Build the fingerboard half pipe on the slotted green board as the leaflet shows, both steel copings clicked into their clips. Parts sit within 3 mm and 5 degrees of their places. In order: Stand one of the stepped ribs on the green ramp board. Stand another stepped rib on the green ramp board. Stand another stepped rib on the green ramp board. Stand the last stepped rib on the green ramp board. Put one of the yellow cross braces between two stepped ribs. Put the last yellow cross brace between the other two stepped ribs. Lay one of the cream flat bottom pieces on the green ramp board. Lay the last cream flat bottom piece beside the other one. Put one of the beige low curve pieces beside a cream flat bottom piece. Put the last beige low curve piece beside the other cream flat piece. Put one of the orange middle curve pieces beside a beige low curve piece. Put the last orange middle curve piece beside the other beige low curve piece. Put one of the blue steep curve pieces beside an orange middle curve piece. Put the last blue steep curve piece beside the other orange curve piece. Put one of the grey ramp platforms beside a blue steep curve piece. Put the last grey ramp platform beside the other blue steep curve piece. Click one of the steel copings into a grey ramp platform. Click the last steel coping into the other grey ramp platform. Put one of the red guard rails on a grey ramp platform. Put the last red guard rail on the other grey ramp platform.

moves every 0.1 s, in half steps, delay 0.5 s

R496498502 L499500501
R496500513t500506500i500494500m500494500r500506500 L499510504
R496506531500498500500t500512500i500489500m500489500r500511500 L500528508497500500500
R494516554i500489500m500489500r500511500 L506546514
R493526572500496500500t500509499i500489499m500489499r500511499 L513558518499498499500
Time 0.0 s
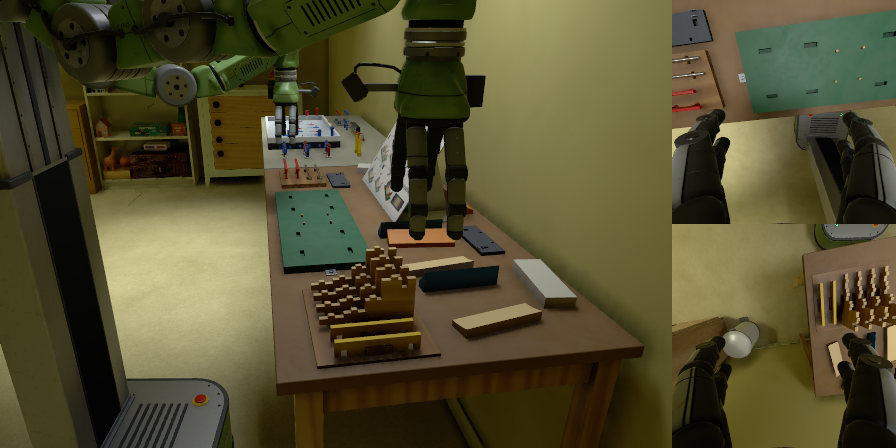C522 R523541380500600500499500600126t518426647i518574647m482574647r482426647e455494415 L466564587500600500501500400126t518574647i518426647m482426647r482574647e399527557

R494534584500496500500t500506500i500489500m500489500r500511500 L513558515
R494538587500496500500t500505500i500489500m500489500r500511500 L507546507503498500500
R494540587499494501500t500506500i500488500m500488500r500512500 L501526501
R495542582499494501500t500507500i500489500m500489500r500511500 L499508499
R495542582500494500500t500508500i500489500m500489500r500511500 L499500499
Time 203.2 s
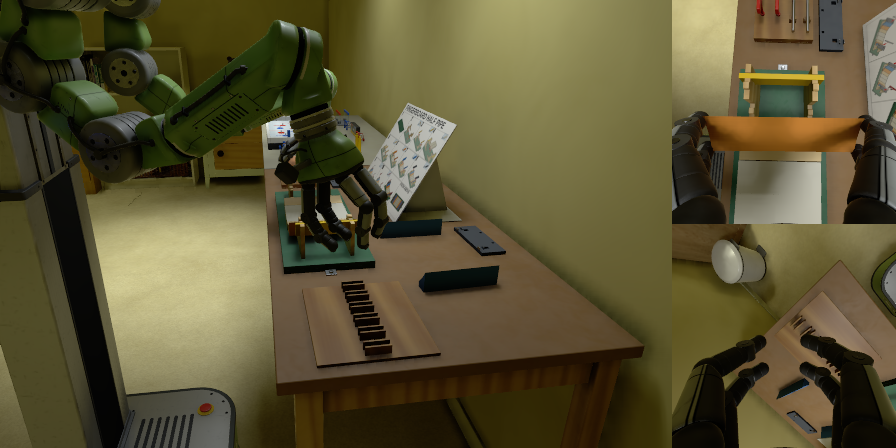C522 R505564410533594490424533556037t518473647i518526646m482526646r482473647e417538436 L483582578492589546599500516126t518586639i518413638m482413638r482587638e414546541

L493554502500500497500
L493562496504502504500
L494548497504502504500
L497526497
hold
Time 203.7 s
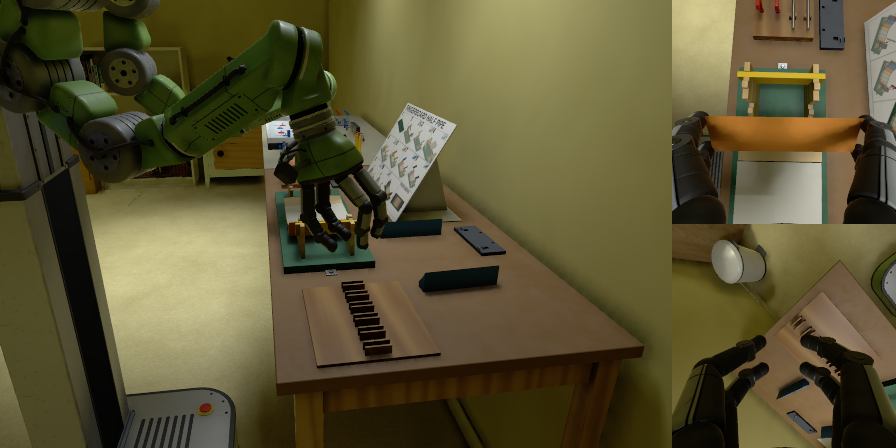C522 R505564410533594490424533556037t518473647i518526646m482526646r482473647e417538436 L483584579494589545599499516126t518586639i518413638m482413638r482587638e413547541

hold
hold
L497502500501500499500
L497506500
L497514500
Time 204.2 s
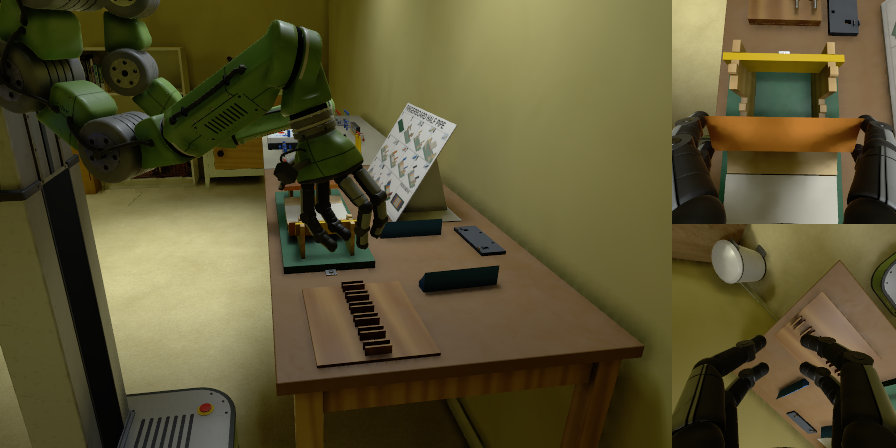C522 R505564410533594490424533556037t518473647i518526646m482526646r482473647e417538436 L482596579493588546599500515126t518586639i518413638m482413638r482587638e411550540

L497520500
L497518503
L497512506
L497510506
L499510501
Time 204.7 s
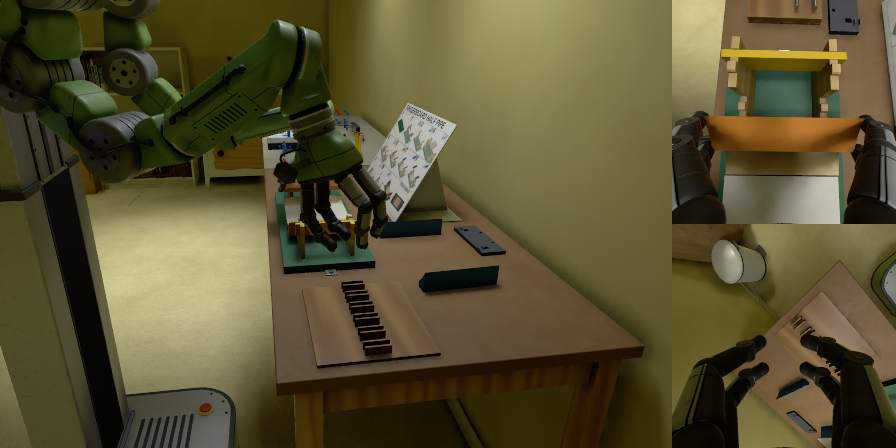C522 R505564410533594490424533556037t518473647i518526646m482526646r482473647e417538436 L482597578493588547599499515126t518586639i518413638m482413638r482587638e410550540

L499512499
L499512499
L494506500
L490506499
L487506499
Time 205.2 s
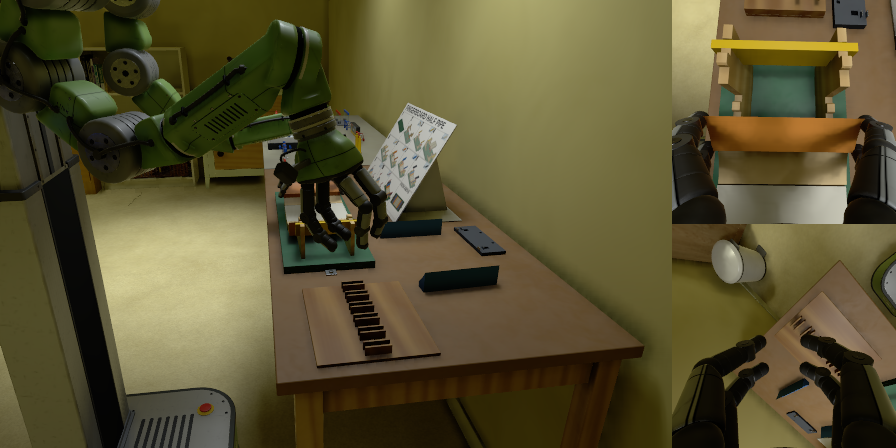C522 R505564410533594490424533556037t518473647i518526646m482526646r482473647e417538436 L482602579493588547599500515126t518586639i518413638m482413638r482587638e410551540

L487506499
hold
hold
L499504499t499490504i501512505m501508504
L503504500
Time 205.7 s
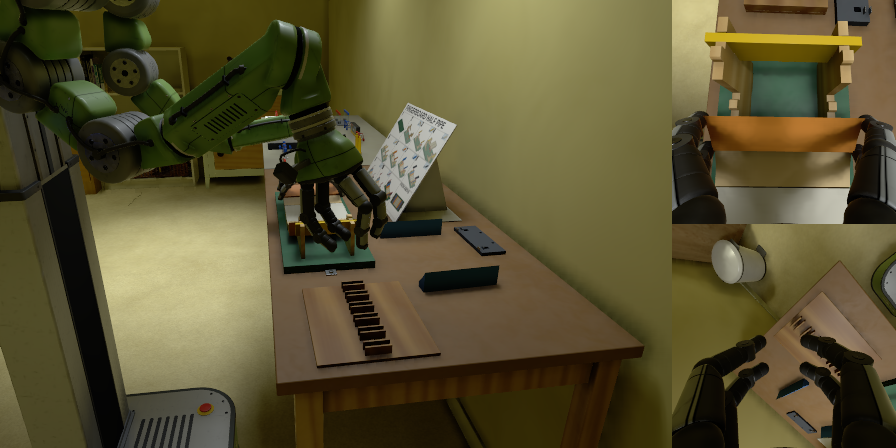C522 R505564410533594490424533556037t518473647i518526646m482526646r482473647e417538436 L481603579494588547599499515126t519586639i518413638m482413638r482587638e409552540

R497498500 L504504501
L501504501
Li501514506m501510504r501490505
hold
hold
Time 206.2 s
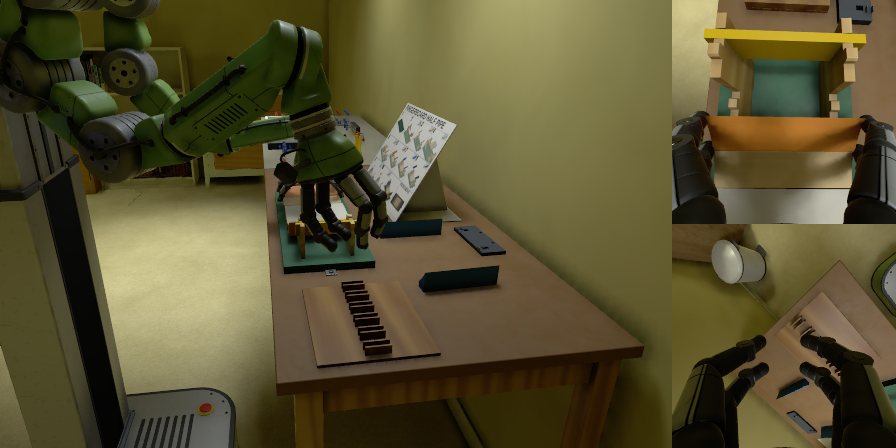C522 R505564410533594490424533556037t518473647i518526646m482526646r482473647e417538436 L481604579494588547599499515126t518587639i518413639m482414639r482587638e408552540

R512516522502508504500 Lt500496502i500507504m500505503r500495503
R526536546503516508500 Lt500499500i500500501m500500501r500500501
R541560570506530514500 L500500500t500501499i500499499m500499499r500501499
R549576589511542521500 Lt500502499i500499499m500498499r500501499
R549584600515554522500 Lt500502498i500498498m500498498r500502498
R547586603516560518500 L499498501t500503498i500497498m500497498r500503498
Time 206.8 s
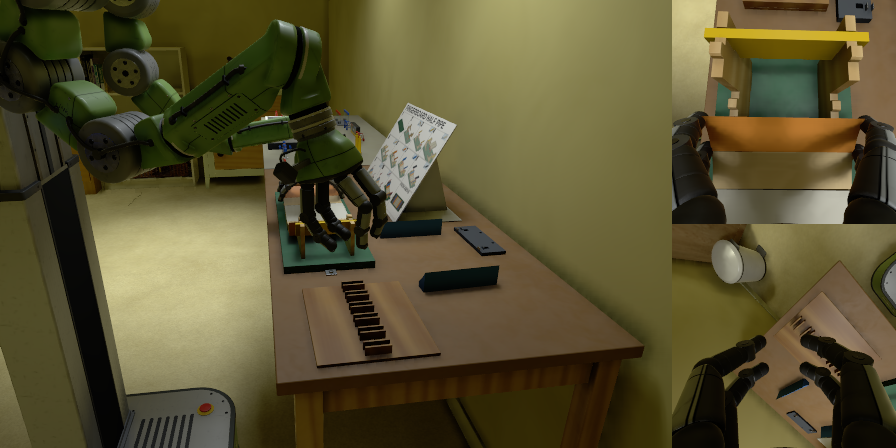C522 R505564410533594490424532557037t518473647i518526646m482526646r482473647e417538436 L482604579494588547599499515126t518586639i518413638m482413638r482587638e409552540

R542582599518558516500 L497490500t500507494i500492495m500493495r500507495
R538574592516552515500 L497478500i500494497m500494497
R528558570513538509500 L497458500t500505496r500505497
R517544546512524505500 L490440505
R508522521507512501500 L465424520497494497500
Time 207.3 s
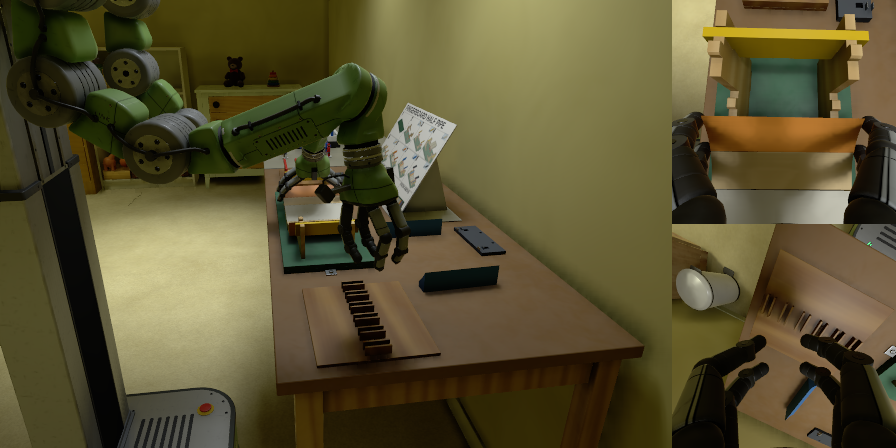C522 R517583432513599490447515583037t518473647i518526646m482526646r482473647e431539439 L482604579493588547599500515126t518588637i518410636m482410636r482589637e409552540

R500506506 L437416539491486495500
L416430562481474491500
L404452578473462488500
L399476586471456484500
L397492585474454481500
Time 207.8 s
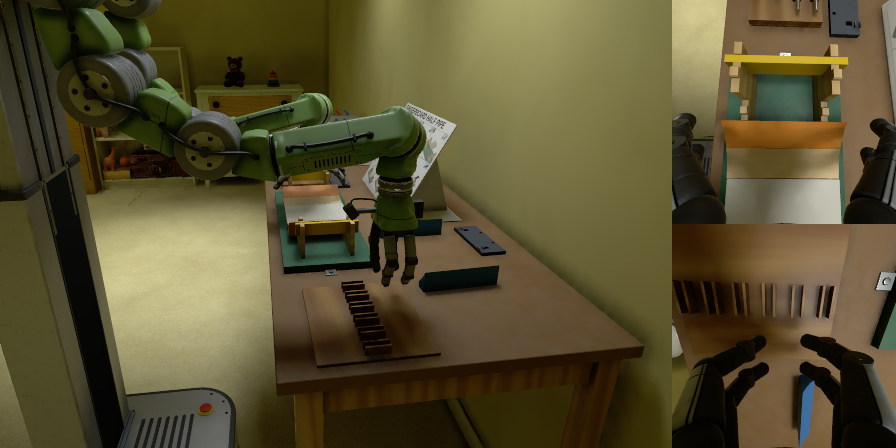C522 R525600451499600499479501598037t518473647i518526646m482526646r482473647e447539444 L481594580494588547599499515126t518595631i518403632m482403632r482596633e409550540

L393502575481452482500t501500500
L385506566489452485500
L378504550497454486500
L373500535499458486500
L376492519501464487500e469508460
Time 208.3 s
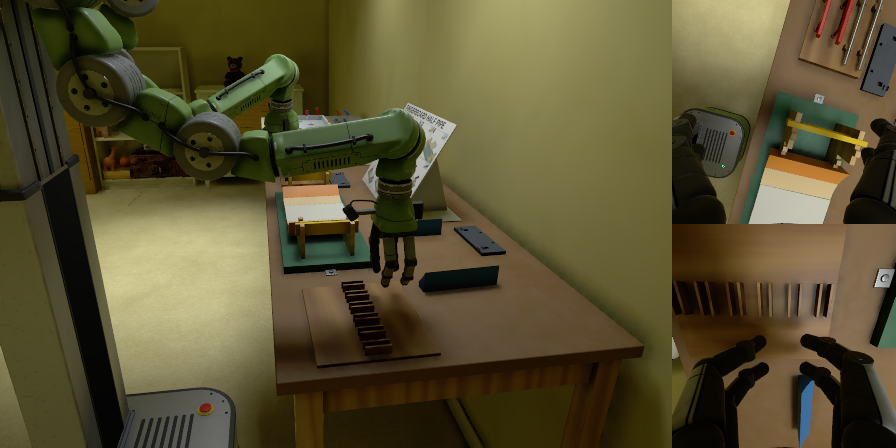C522 R525600452500600500480500598037t518473647i518526646m482526646r482473647e448539444 L457581598495597525589493544126t518596631i518403633m482403633r482596633e399547544

L387488508501470487500e479506461
L411490499501482493500e489502468
L439494495500492497500e495498479
L467498497e498500490
Le499500499
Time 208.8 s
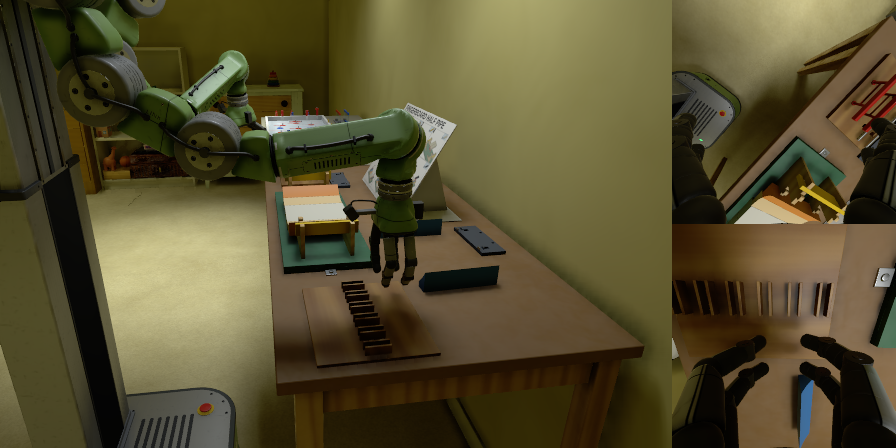C522 R525600452500600500480500598037t518473647i518526646m482526646r482473647e448539444 L426582612502599516562486577126t519596631i518403633m482403633r482596633e389547540

hold
hold
hold
hold
L499500499
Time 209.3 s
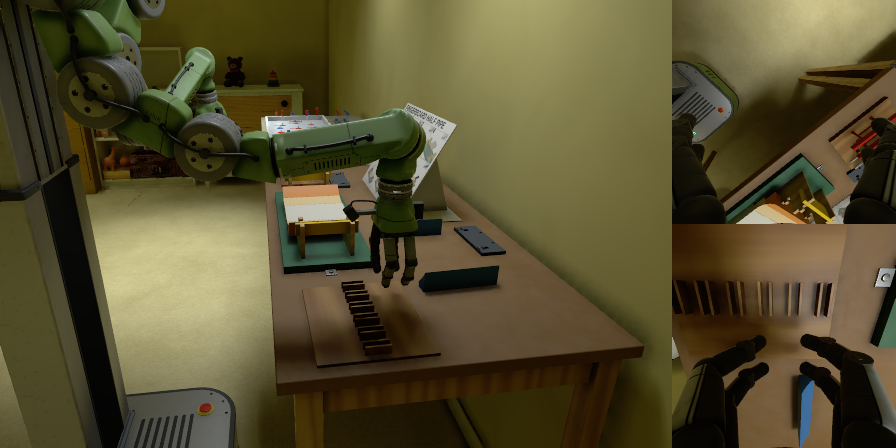C522 R525600451500600500480500598037t518473647i518526646m482526646r482473647e448540444 L409580612506598517552483584126t519596631i518403633m482403633r482596633e386547533

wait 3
B503501500
B512503500
B524507500
B535510499
B543512499
B548514500
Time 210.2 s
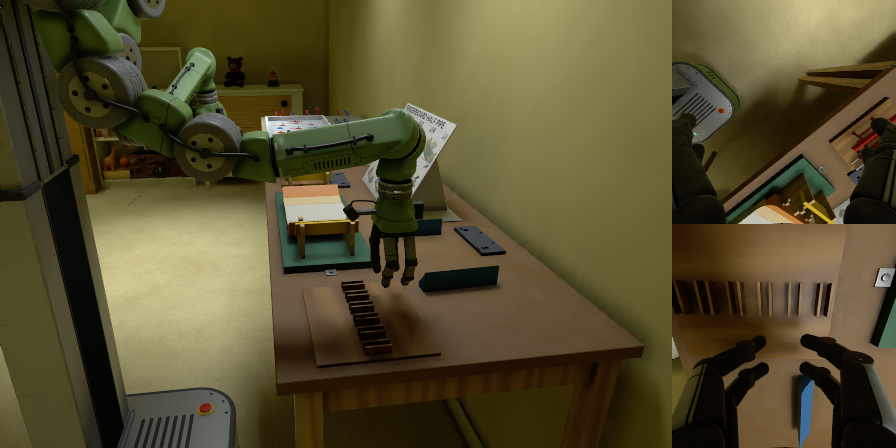C522 R525600452500600500480500598037t518473647i518526646m482526646r482473647e448540444 L409580612505598517552483584126t519596631i518403633m482403633r482596633e386547533

B549514500
B547513499
B541511499
B532509500
B520506500
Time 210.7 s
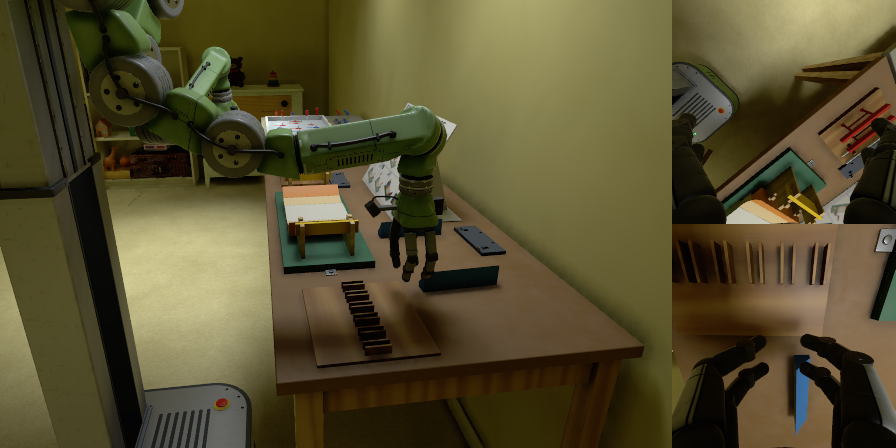C522 R537600457500600500480500598037t518473647i518526646m482526646r482473647e461539450 L422580618506598517552483584126t519596631i518403633m482403633r482596633e400547539

B508503500
hold
hold
hold
hold
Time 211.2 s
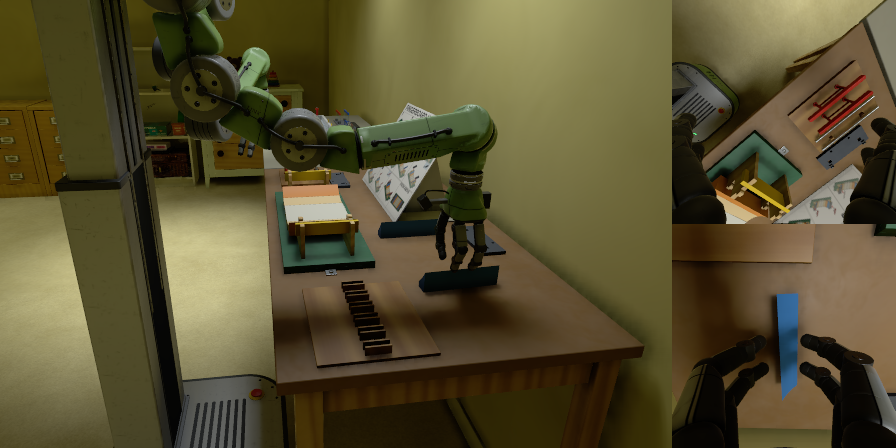C522 R561600467500600500480500598037t518473647i518526646m482526646r482473647e483540460 L445580628505598516552483584126t519596631i518403633m482403633r482596633e422547549

hold
hold
hold
hold
hold
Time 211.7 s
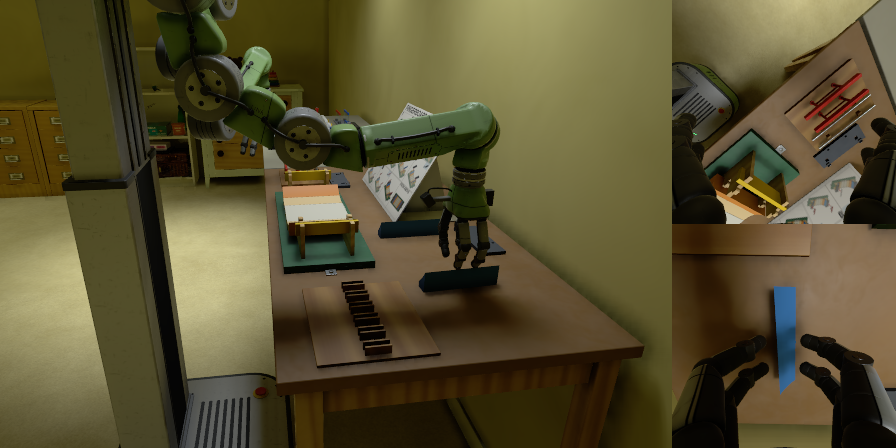C522 R561600468500600500480500598037t518473647i518526646m482526646r482473647e485540461 L445580629506598517552483584126t519596631i518403633m482403633r482596633e424547550

R497514503
R498532509
R499544507
R499544501501498499500
R497536500
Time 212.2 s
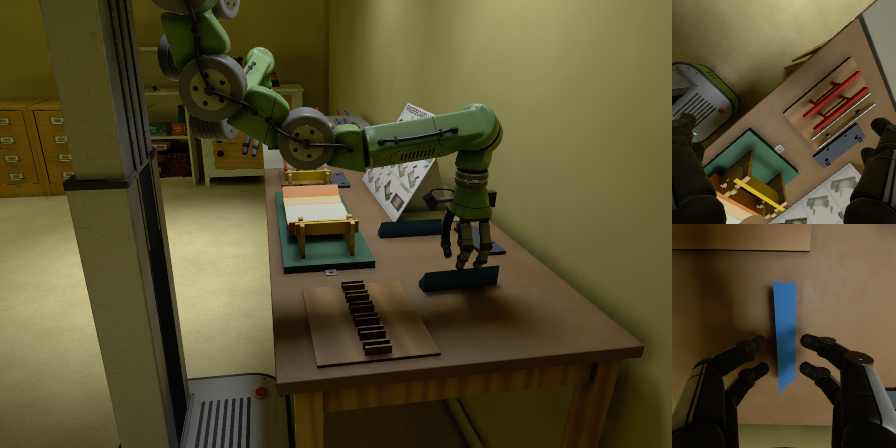C522 R562600468500600500480500598037t518473647i518526646m482526646r482473647e485540461 L447580629505598517552483584126t519596631i518403633m482403633r482596633e424547550

R496528499
R499516499
R499508499
hold
R499500499
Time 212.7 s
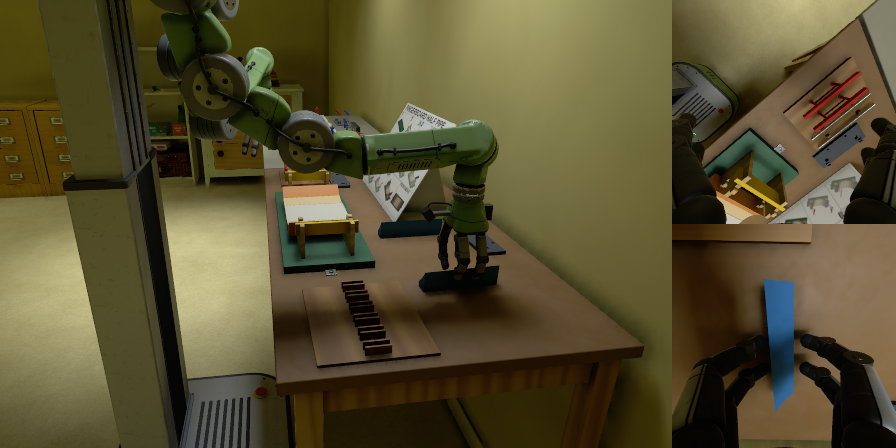C522 R562609469500600500479500598037t518473647i518526646m482526646r482473647e485541462 L447580629505598517552483584126t519596631i518403633m482403633r482596633e424547550

hold
hold
hold
Rt500503500i500498500m500498500r500504499
Rt500505500i500496500m500496500r500506499
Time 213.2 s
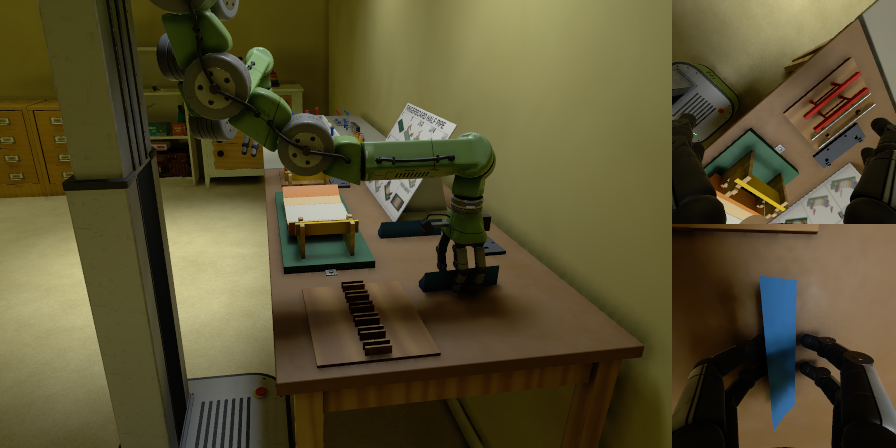C522 R562613469500600500479500598037t518473647i518526646m482526646r482473647e485542462 L447580629505598517552483584126t519596631i518403633m482403633r482596633e424547550

Rm500496500
Rt500505500i500496500m500496500r500505500
Rt500505500i500496500m500496500r500504500
Rt500505500i500496500m500496500r500504500
Rt501500500i500499500m500499500r500501500
Rt500504498i500494498m500494498r500506498
Rt500508497i500488496m500488496r500512496
Rt500512496i500483494m500483494r500517494
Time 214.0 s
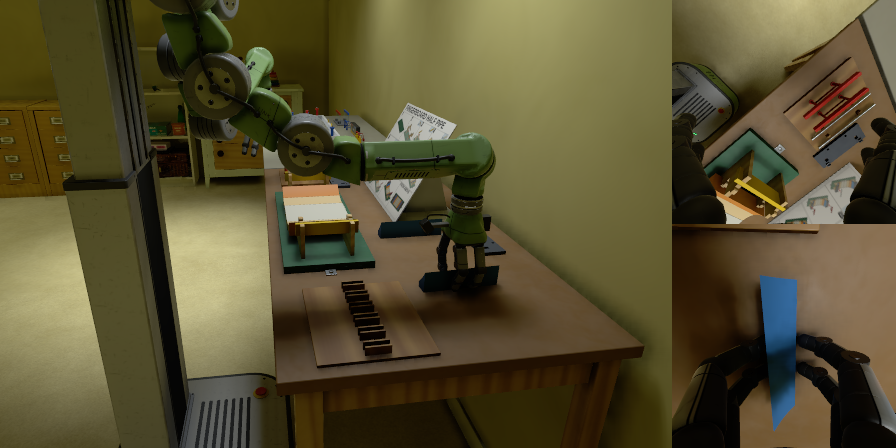C522 R562613469500600500479500598029t518478646i518523646m482523646r482479646e485542461 L447580629505598517552483584126t519596631i518403633m482403633r482596633e424547550

Rt500511496r500516494
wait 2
R497488500 Lt500495505i500505502m500504502r500494504
R496472504500496500500 Lt500489509i500510506m500510506r500488508
R485446522500472500500 Lt500488509i500511507m500511507r500488508
R469428542497444500500 Lt500487509i500511508m500510507r500490507
R449426570497428500500 Lt500488507i500513508m500511507r500489507
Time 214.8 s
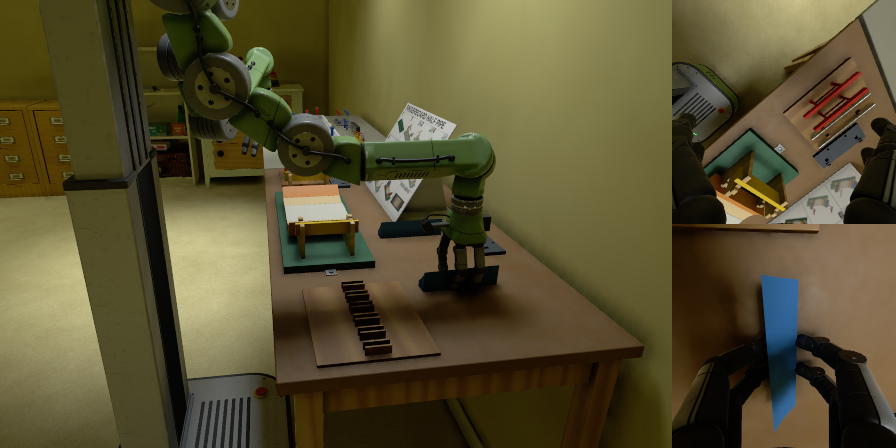C522 R562613469500600500479500598022t519482646i518520646m482520646r482482646e485542461 L447580629505598517552483584126t519596631i518403633m482403633r482596633e424547550

R434436592497422500500 Lt500490505i500513507m500513507r500487506
R426446604496420499500 Lt500492503i500513505m500514506r500487505
R425452605494422500500 Lt500494501i500511502m500512503r500488502
R424460607496422502500 Lt500496501i500510501m500510502r500489501
R424464607497422503500 Lt500496500i500512500m500511500r500488500
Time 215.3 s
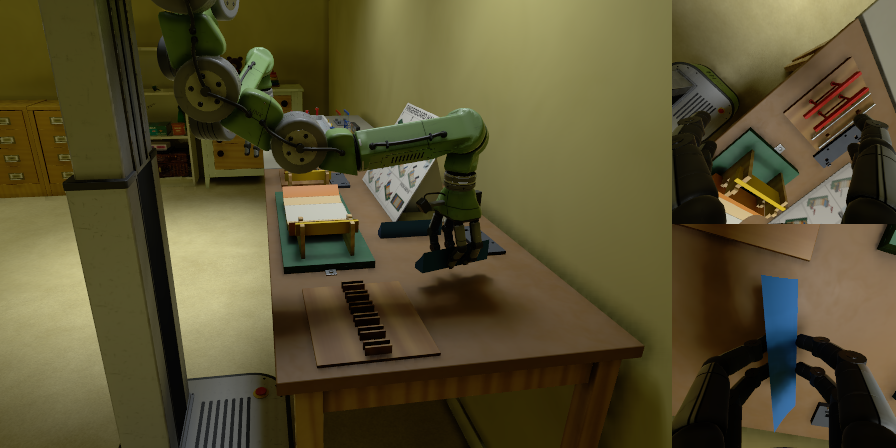C522 R558601476501600499453501588022t519482646i518520646m482520646r482482646e482542463 L447580629505598517552483584126t519581643i518415640m482415640r482584641e424547550

R422468608497422503500 Lt500496500i500513500m500512500r500488500
R420470608497422503500 Lt500493500i500512500m500511500r500489500
R420472608497420503500 Lt500490500i500512500m500512500r500488500
R420476608500422503500 Lt500490500i500513500m500512500r500488500
R421478609502422504500 Lt500491500i500512500m500512500r500488500
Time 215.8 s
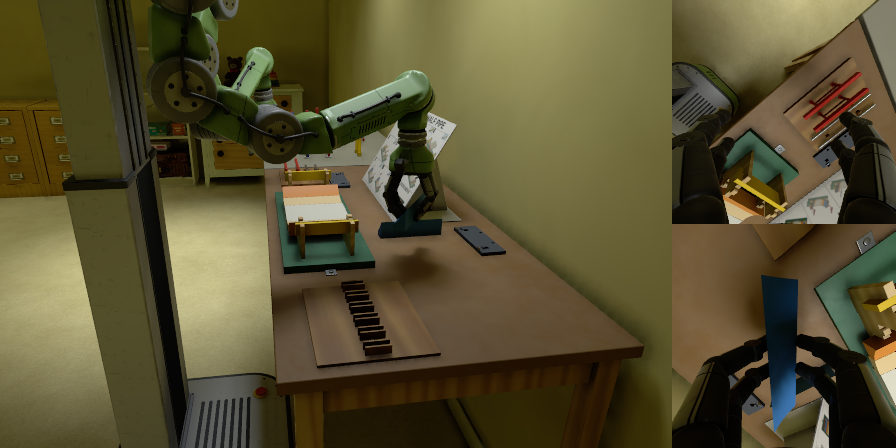C522 R538588504503600497406504535022t519482646i518520646m482520646r482482646e469540471 L447580629505598517552483584120t519570647i518434646m482433647r482565647e424547550

R421482607502422504500 Lt500491500i500512500m500512500r500488500
R421484607503422503500 Lt500491500i500512500m500512500r500488500
R421488609506422503500e488478549 Lt500490500i500512500m500512500r500488500
R421492609506420503500e489476553 Lt500490500i500512500m500512500r500488500
R421496609506420503500e490480558 Lt500490500i500505500m500511500r500495500
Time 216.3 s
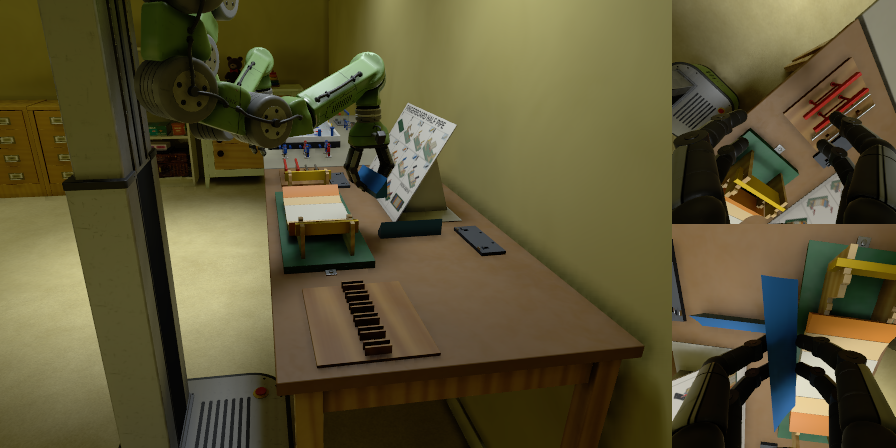C522 R517581533504600497407503463022t519482646i518520646m482520646r482482646e463535480 L447580629505598517552483584089t519557647i518453646m482451647r482547647e424547550

R424504609506420503500e488480563 Lt500490500i500505500m500505500r500495500
R428512605506422503500 Lt500488500i500503500m500504500
R440526586506434503500 Li500501500m500501500r500499500
R457538561506452503500 Lt500497499i500507499m500508499r500493499
R477536531504474501500 Lt500497500i500501500m500501500r500499500
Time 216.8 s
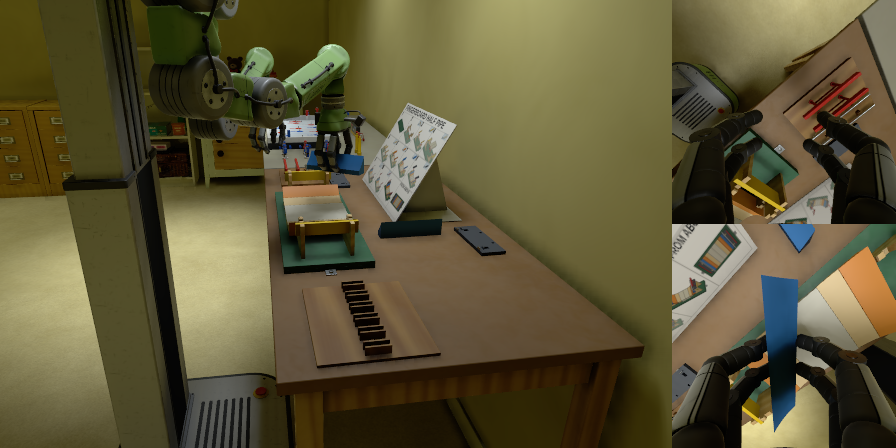C522 R496578563503600501456502410022t519482646i518520646m482520646r482482646e460529493 L447580629505598517552483584057t519543647i518470647m482468647r482530647e424547550

R492524509 Lt500497499i500502499m500502499r500497499
R499512499 Lt500493499i500505499m500505499r500494499
R501504499503500500500 Lt500499500i500499500m500499500r500501500
R500500497 Lt500499501i500498501m500497501r500503501
Lt500501501m500496501r500505501
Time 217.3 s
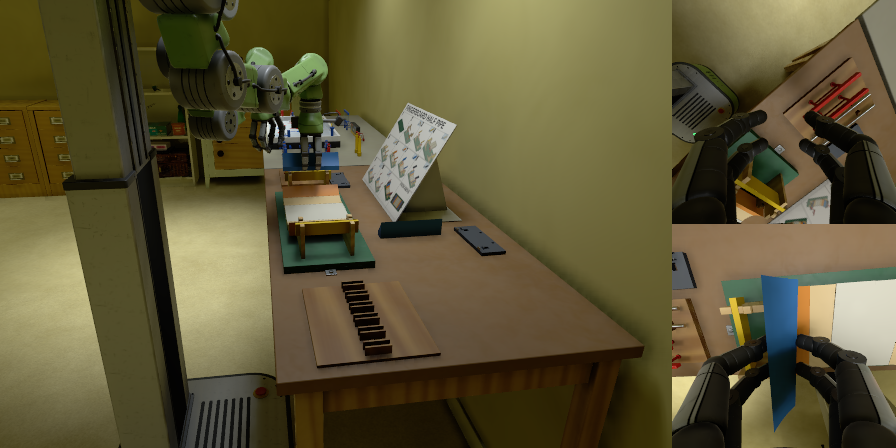C522 R481585586499600504513504401022t519482646i518520646m482520646r482482646e457524509 L446580629505598517552483584040t519530647i518475646m482475646r482525647e424547550

R499500499
R500512497503500500500
R501524496503498500500
R500526500
R497520506
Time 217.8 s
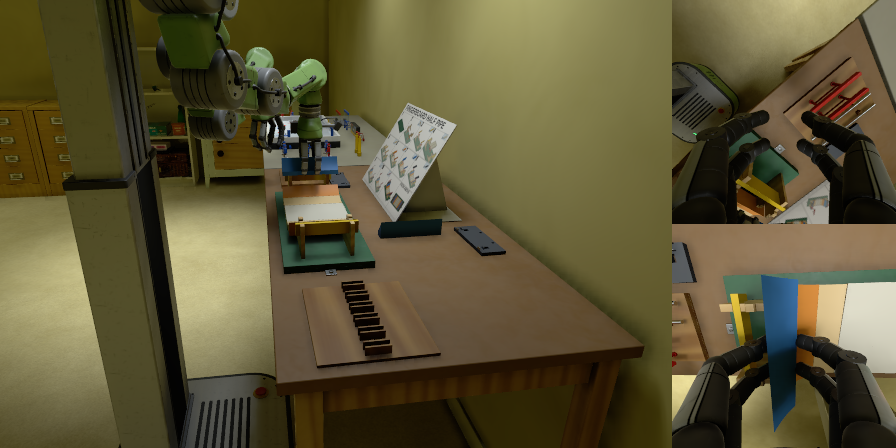C522 R481587586499600505515505401022t519482646i518520646m482520646r482482646e457525510 L447580629505598517552483584036t519527647i518475646m482475646r482525647e424547550

R497518506
R499520501499500499500
R499514499497500500500
R499510499496500499500
R499506499496500499500
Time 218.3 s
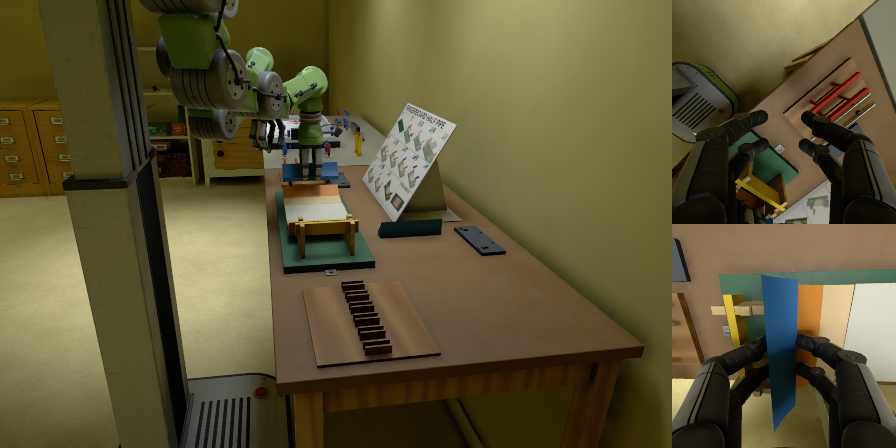C522 R481592587499600506516506401022t519482646i518520646m482520646r482482646e457527510 L447580629505598517552483584037t519526647i518474647m482474647r482526647e424547550

R497504497496500499500
hold
hold
R499498499
hold
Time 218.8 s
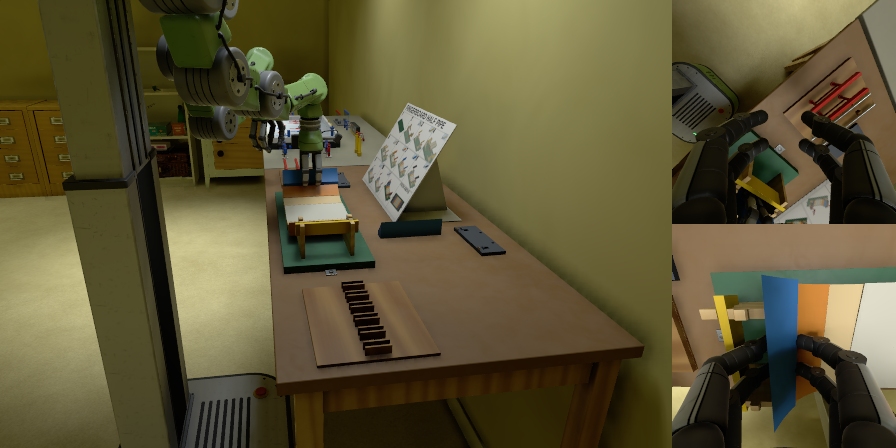C522 R481596587499600503516503401022t519482646i518520646m482520646r482482646e458527512 L447580629505598517552483584037t519526647i518474647m482474647r482526647e424547550

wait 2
Rt500508497i501487495m501487495r501513495
R500500497t500503499i500494498m500494498r500506498
R500502497500500500500t500499500i500501500m500501500r500499500
Rt500499500r500499500
Rt500498500i500502500m500502500r500498500
Rt500498500i500502500m500502500r500498500
hold
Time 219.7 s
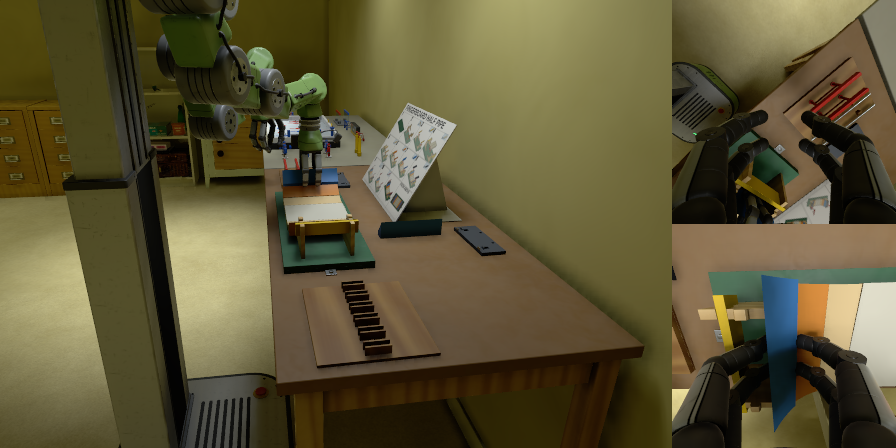C522 R481596587500600502516502401022t519482646i518520646m482520646r482482646e458526513 L447580629505598517552483584037t519526647i518474647m482474647r482526647e424547550

hold
R497498497t500499500r500498500
R497494497t500498500
R499488499
R499482501r500499500
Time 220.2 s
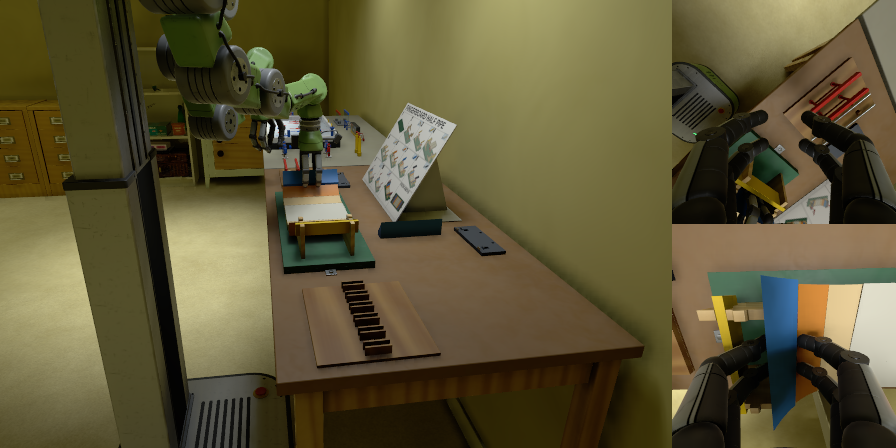C522 R481597587500600501516501401028t519479646i518523646m482522646r482479646e458526513 L447580629505598517552483584037t519526647i518474647m482474647r482526647e424547550

R497476503
R496478504
R497486506499502499500
R497494503
hold
hold
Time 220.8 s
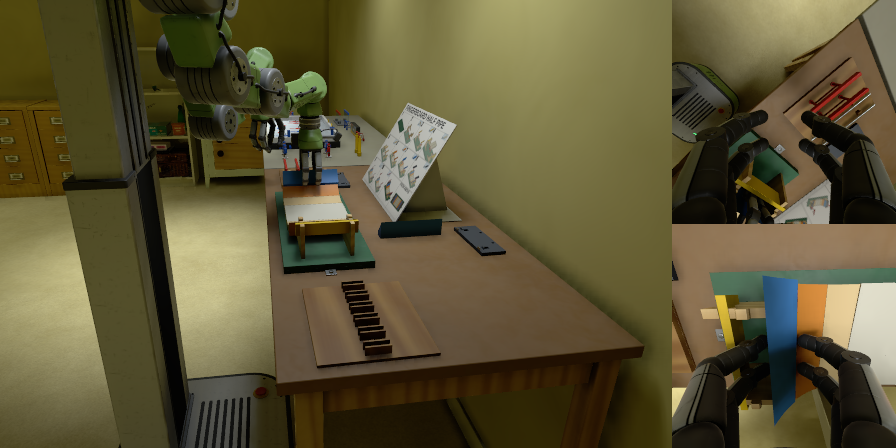C522 R481595588500600501516501401031t519477646i518524646m482523646r482477646e458526513 L447580629505598517552483584037t519526647i518474647m482474647r482526647e424547550

hold
hold
hold
R498498496
hold
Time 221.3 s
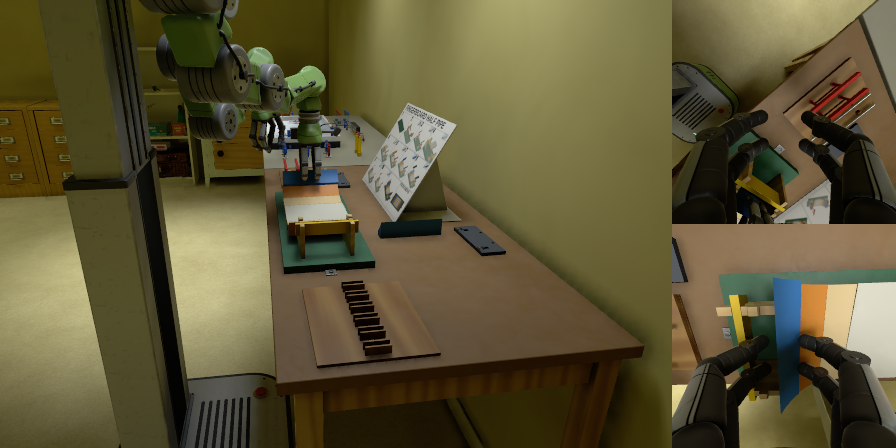C522 R481592589500600501515501401031t519476646i518524646m482523646r482476646e458524515 L447580629505598517552483584037t519526647i518474647m482474647r482526647e424547550

hold
Rt500501500i500499500m500499500r500501500
Rt500504500i500496500m500496500r500505500
hold
Rt500504500i500496500m500496500
Rt500504500i500496500m500496500r500505500
Rt500504500i500496500m500496500
Rt500504500i500496500m500496500r500505500
Rt500504500i500496500m500496500r500505500
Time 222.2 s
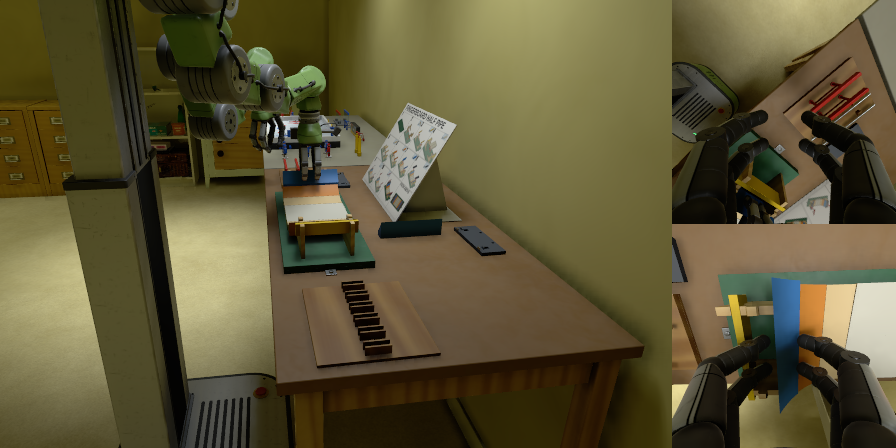C522 R481592589500600501515501401027t519479646i518522646m482522646r482479646e458524514 L447580629505598517552483584037t519526647i518474647m482474647r482526647e424547550

Rt500504500i500496500m500496500r500505500
Rt500504500i500496500m500496500r500505500
Rt500504500i500496500m500496500r500505500
Rt500499500i500499500m500501500r500500499
Rt500503498i500496498m500495498r500505497
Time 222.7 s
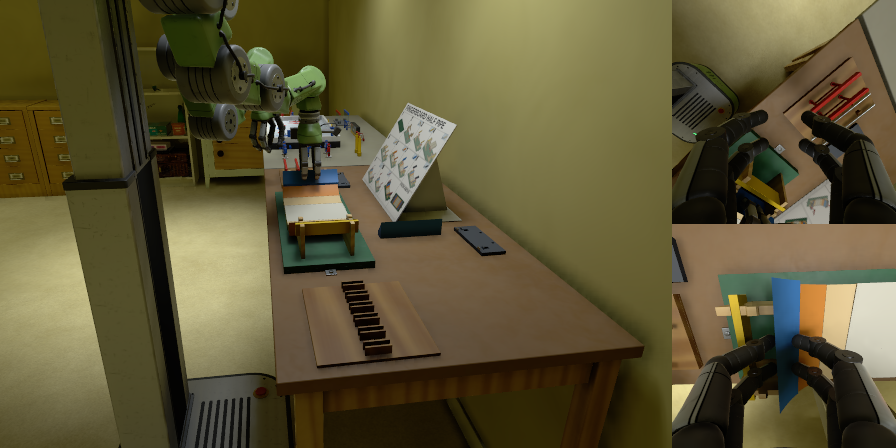C522 R481592589500600501515501401016t519485646i518516646m482516646r482485646e458524514 L447580629505598517552483584037t519526647i518474647m482474647r482526647e424547550

Rt500506497i500491496m500490496r500510495
Rt500509496i500488494m500486494r500514494
Ri500488495r500513495
R497502497
R494502497500500500500
R489504498
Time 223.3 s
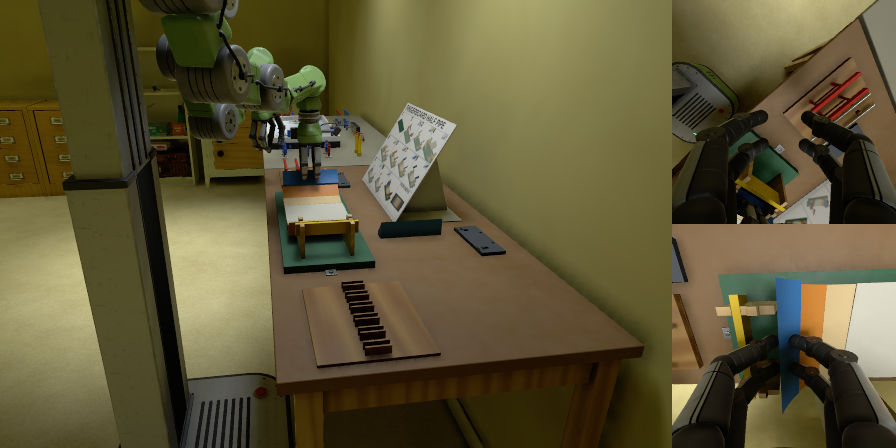C522 R481592589500600501515501401010t519487647i518513647m482514647r482488647e458524515 L447580629505598517552483584037t519526647i518474647m482474647r482526647e424547550

R484504496
R486504495
R490504496
R496504499
R501502499
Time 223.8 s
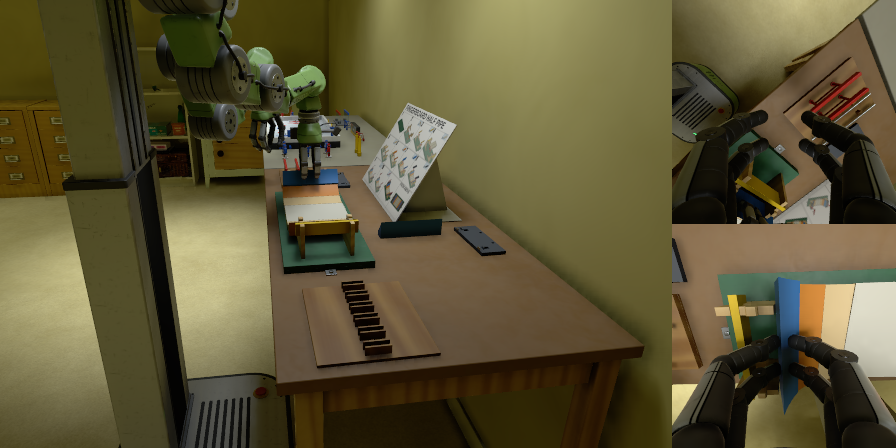C522 R481592588500600500515500401006t519490645i518512645m482512646r482490646e457524514 L447580629505598517552483584037t519526647i518474647m482474647r482526647e424547550

R506502500
R508504500
R506504500
R503504500
hold
